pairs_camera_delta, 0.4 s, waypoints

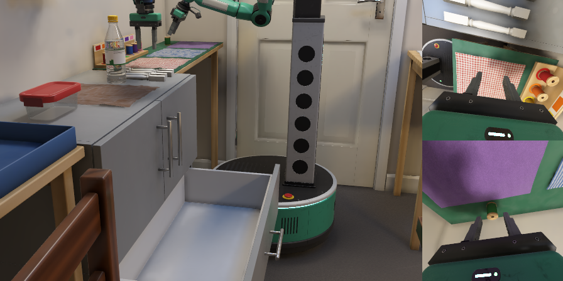R -202 -558 2469, -46 81 38, -21 31 -93, 50. L -245 -360 1830, 0 95 31, -98 -6 20, 49. Base. Camera 1127, 0 -95 -32

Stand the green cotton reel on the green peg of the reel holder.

R: position x=-23 y=+39 z=+19 rotation rx=+0.0 ry=+0.5 rz=+0.1 grip=+1 | L: position x=+0 y=+0 z=+0
